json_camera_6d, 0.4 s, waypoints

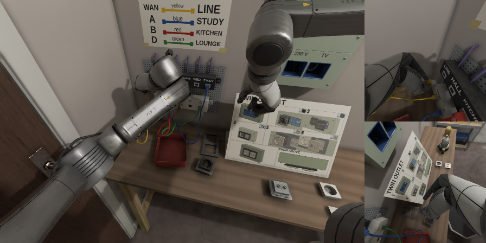R 203 -57 513, -28 22 93, 83 55 11, 11, tips 15 31 134, 16 70 135, 7 47 80, -11 44 71. L -133 -147 716, 11 14 98, 99 5 -12, 1, tips 16 -38 134, 17 -61 135, 7 -48 67, -11 -47 60. Base. Head -17 41. Camera 1423, 0 -76 -65
{"right": {"position": [0.203, -0.057, 0.513], "rotation": [0.492, -0.803, 0.336, 0.825, 0.553, 0.113], "gripper": 0.011, "thumb": [0.015, 0.031, 0.134], "index": [0.016, 0.070, 0.135], "middle": [0.007, 0.047, 0.080], "ring": [-0.011, 0.044, 0.071]}, "left": {"position": [-0.133, -0.147, 0.716], "rotation": [0.067, -0.989, 0.135, 0.991, 0.051, -0.121], "gripper": 0.001, "thumb": [0.016, -0.038, 0.134], "index": [0.017, -0.061, 0.135], "middle": [0.007, -0.048, 0.067], "ring": [-0.011, -0.047, 0.060]}, "base": [0.000, 0.000, 0.000], "head": [-0.296, 0.707]}

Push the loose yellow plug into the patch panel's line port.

{"right": {"position": [0.203, -0.057, 0.513], "rotation": [0.492, -0.803, 0.337, 0.826, 0.553, 0.112], "gripper": 0.011, "thumb": [0.015, 0.031, 0.134], "index": [0.016, 0.070, 0.135], "middle": [0.007, 0.047, 0.080], "ring": [-0.011, 0.043, 0.071]}, "left": {"position": [-0.141, -0.169, 0.715], "rotation": [0.005, -0.990, 0.143, 0.998, -0.003, -0.060], "gripper": 0.000, "thumb": [0.023, -0.072, 0.118], "index": [0.024, -0.028, 0.116], "middle": [0.006, -0.048, 0.067], "ring": [-0.011, -0.047, 0.060]}, "base": [0.000, 0.000, 0.000], "head": [-0.297, 0.708]}
